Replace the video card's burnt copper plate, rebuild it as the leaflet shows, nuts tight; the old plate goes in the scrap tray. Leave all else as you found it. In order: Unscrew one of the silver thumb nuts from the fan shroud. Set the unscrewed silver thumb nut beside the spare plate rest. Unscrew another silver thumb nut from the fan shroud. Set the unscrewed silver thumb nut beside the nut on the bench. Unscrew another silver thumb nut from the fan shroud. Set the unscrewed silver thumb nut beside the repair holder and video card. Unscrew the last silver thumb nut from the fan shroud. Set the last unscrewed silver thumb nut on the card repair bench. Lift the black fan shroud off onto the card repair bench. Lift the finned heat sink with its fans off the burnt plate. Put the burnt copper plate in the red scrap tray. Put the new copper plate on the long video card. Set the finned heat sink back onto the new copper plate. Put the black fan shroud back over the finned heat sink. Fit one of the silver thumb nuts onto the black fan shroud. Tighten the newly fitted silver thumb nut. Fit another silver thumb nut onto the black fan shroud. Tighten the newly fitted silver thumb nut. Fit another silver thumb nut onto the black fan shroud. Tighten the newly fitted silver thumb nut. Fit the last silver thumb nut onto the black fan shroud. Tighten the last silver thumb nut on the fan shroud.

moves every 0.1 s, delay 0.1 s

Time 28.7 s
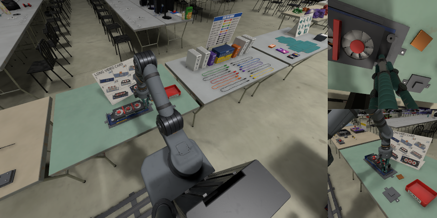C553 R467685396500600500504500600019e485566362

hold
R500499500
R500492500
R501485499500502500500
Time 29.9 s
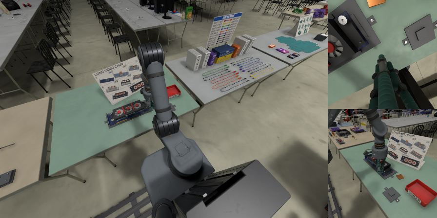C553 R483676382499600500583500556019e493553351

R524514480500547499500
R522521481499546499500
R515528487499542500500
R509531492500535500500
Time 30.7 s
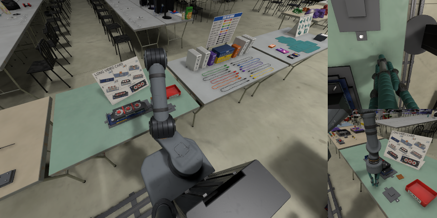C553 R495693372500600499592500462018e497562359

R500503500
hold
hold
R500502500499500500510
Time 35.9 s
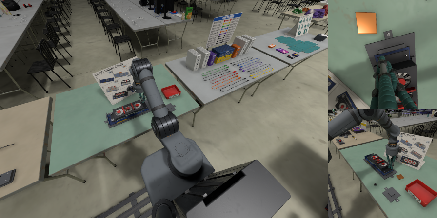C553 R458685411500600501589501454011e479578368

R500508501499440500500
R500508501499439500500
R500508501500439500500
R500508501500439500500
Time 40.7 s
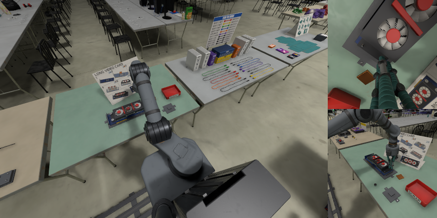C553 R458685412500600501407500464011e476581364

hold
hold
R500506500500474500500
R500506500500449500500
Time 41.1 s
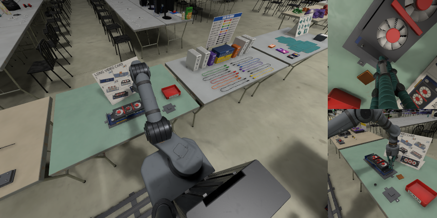C553 R459685412500600500408500460011e476581364

R500506500500440500500
R500506500500439500500
R500506500499439500500
R500506500499438500500
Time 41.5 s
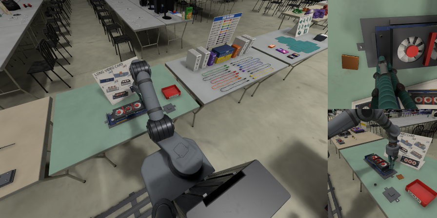C553 R458685412500600501471501404011e477579366

R501506500500438500500
R501506500500439500500
R501506500499439500500
R501506500499438500500
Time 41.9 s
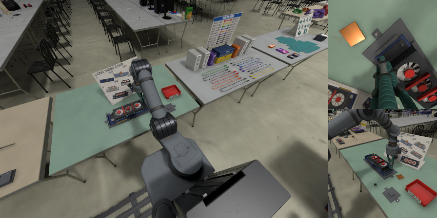C553 R458685411500600501557500418011e478578367

R501506501499439500500
R501506501499439500500
R501506501500439501500
R501506501500439501500
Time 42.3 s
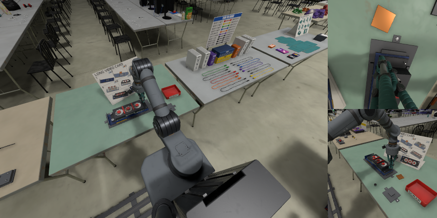C553 R458685411500600500600500494011e479578368

R501506501500439500500
R501506502500439499500
R501506502500438500500
R501506502499438500500
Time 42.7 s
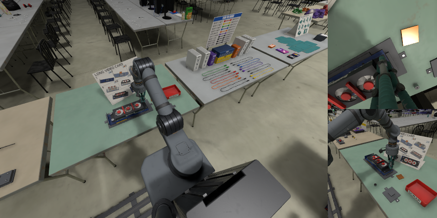C553 R458685411500600501567500574010e481577369

R500506502500439500500
R500506502500439500500
R500506502500439500500
R500506502500438500500
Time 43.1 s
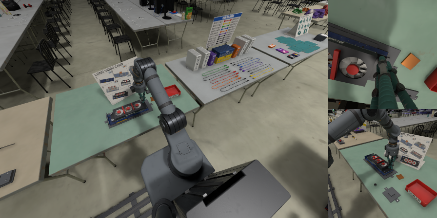C553 R458685411500600500484500599010e483578370

R500506501500439500500
R500506501500439500500
R500506501500439500500
R500505501500442500500
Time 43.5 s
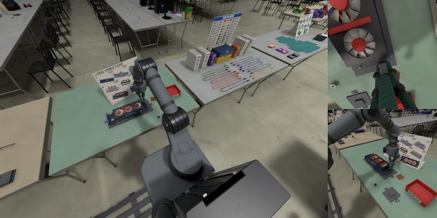C553 R459685411500600500413500550010e484579370

R500502501500463500500
R500498501500490500500
R500497500500522500500
R500498500500547500500
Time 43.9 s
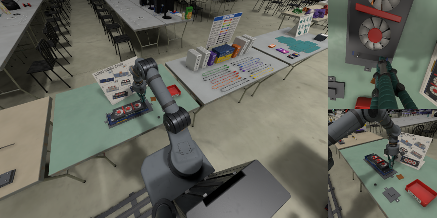C553 R459684411500600500401500515011e485579369

R499499500500557500500
R500500500500560500500
R500500500500560499500
R500500500500560499500
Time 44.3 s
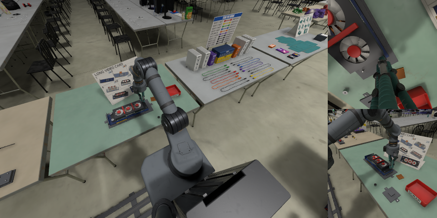C553 R459684411500600500446500584011e485578369

R499500500500560500500
R500501500500560500500
R500500500500559499500
R500500499500560499500
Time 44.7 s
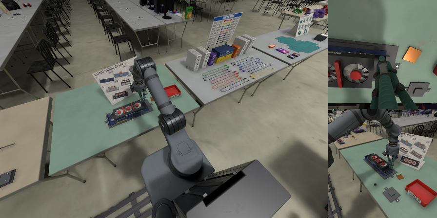C553 R459684411500600500532500595011e483577369

R500500500500560500500
R500500500500560500500
R500500500500559499500
R500500500500559499500
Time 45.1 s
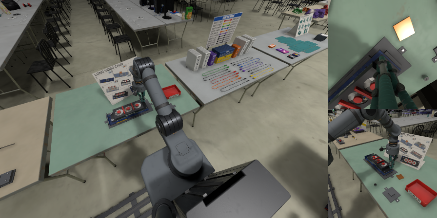C553 R459684411500600500594500534011e482577368

R500500500501560499500
R500500500501560500500
R500500500500560500500
R500500500500560500500
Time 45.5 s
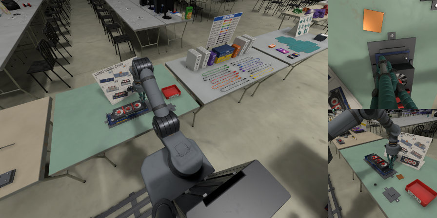C553 R459684411500600500585500448011e480577367

R500500500500560499500
R500500500500560499500
R500500500500559499500
R500501500500559499500
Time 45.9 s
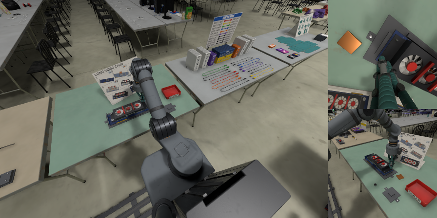C553 R459684411500600500512500401011e479578366

R500501500500560499500
R500500500500560499500
R500500500501560499500
R500501500501555499500
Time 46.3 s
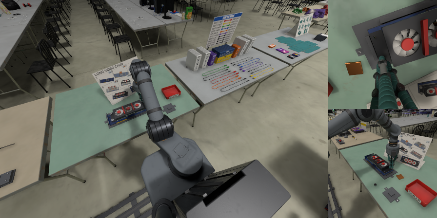C553 R459684411500600500430500428011e477579365

R500505499500535500500
R500508500
R500506500
hold
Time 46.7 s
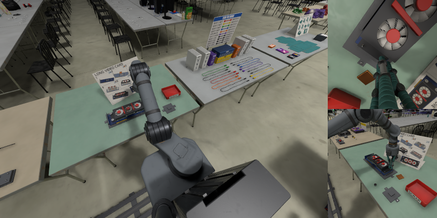C553 R458685411499600500407500464011e476581364

hold
R500506501500475500500
R500506501500450500500
R500506501500440500500
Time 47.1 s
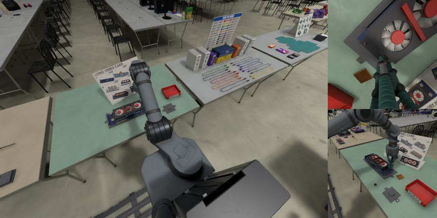C553 R459685411500600501418500443011e476580365

R500506500500439500500
R500506500500438500500
R500506500499438500500
R500506500499439500500
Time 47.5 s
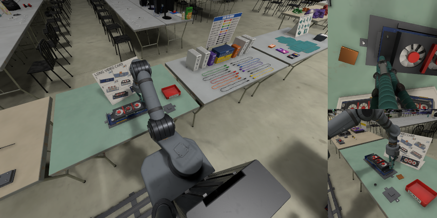C553 R458685411500600501494501400011e477579366

R500506500500439500500
R500506500500438500500
R500506500499439500500
R501506500499439500500
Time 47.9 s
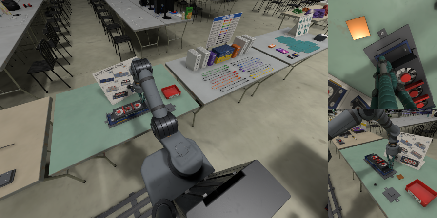C553 R458685411500600501574500433011e478578367

R501506500499438500500
R501506501500439500500
R501506501499439500500
R501506501499438500500
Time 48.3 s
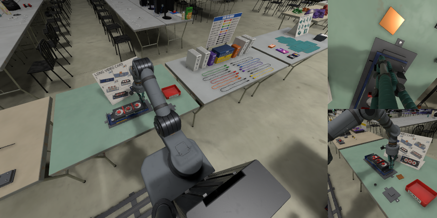C553 R458685411500600501599500516011e480577368

R501506501499439500500
R501506501500439501500
R501506501500439500500
R501506501500439500500
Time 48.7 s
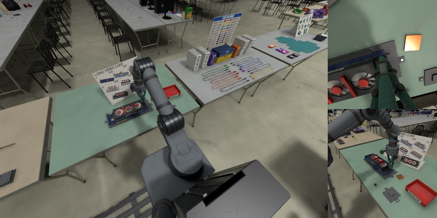C553 R458684411499600500549500587011e482578369

R501506501500439500500
R501506501500438500500
R500506501500439500500
R500506501500439500500
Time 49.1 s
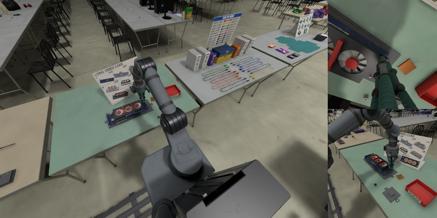C553 R458684411499600500463499593011e483578370

R500506501500438500500
R500506501500439500500
R500506501500443500500
R500502501500463500500
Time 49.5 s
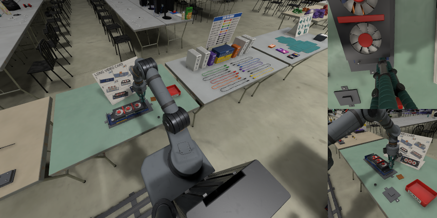C553 R458684411500600500405500530011e485579370

R500498501500489500500
R500497501500520500500
R500498500500544500500
R500499499500554499500
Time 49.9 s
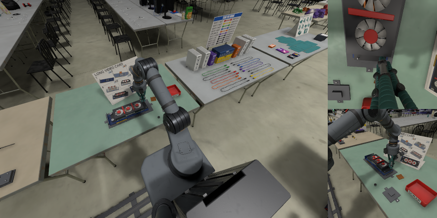C553 R459684411500600500405500531011e486578369

R500500500500556499500
R500501500500556500500
R500500500500556500500
R500500500500556499500
